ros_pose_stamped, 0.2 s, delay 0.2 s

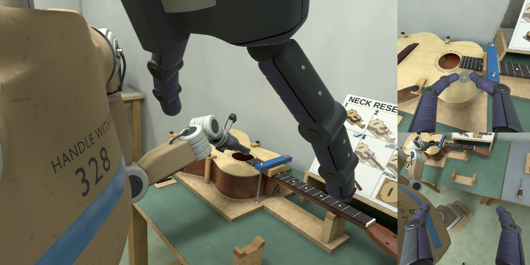R 232 -165 536, 32 46 -83, 69 -71 -13, 126, tips 0 -74 146, 0 74 147. L 419 551 204, 60 58 -55, 70 -72 1, 20, tips 0 20 146, 0 -17 147. Base. Camera 181 -365 612, 10 93 -35, 100 -9 4
right_pose: {position: {x: 0.2320, y: -0.1647, z: 0.5356}, orientation: {x: -0.893, y: -0.342, z: -0.241, w: 0.166}}
right_gripper: {position: 0.1261}
right_thumb: {thumb_x: 0.0000, thumb_y: -0.0744, thumb_z: 0.1461}
right_index: {index_x: 0.0000, index_y: 0.0736, index_z: 0.1467}
left_pose: {position: {x: 0.4189, y: 0.5510, z: 0.2044}, orientation: {x: -0.815, y: -0.331, z: -0.442, w: 0.176}}
left_gripper: {position: 0.0202}
left_thumb: {thumb_x: 0.0000, thumb_y: 0.0196, thumb_z: 0.1461}
left_index: {index_x: 0.0000, index_y: -0.0172, index_z: 0.1465}
base: {forward: 0.0000, left: 0.0000, turn_left: 0.000}

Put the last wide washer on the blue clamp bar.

right_pose: {position: {x: 0.2325, y: -0.1655, z: 0.5354}, orientation: {x: -0.893, y: -0.342, z: -0.241, w: 0.166}}
left_pose: {position: {x: 0.4845, y: 0.5095, z: 0.2035}, orientation: {x: -0.811, y: -0.340, z: -0.438, w: 0.186}}
left_gripper: {position: 0.0169}
left_thumb: {thumb_x: 0.0000, thumb_y: 0.0179, thumb_z: 0.1454}
left_index: {index_x: 0.0000, index_y: -0.0155, index_z: 0.1459}
base: {forward: 0.0000, left: 0.0001, turn_left: 0.000}
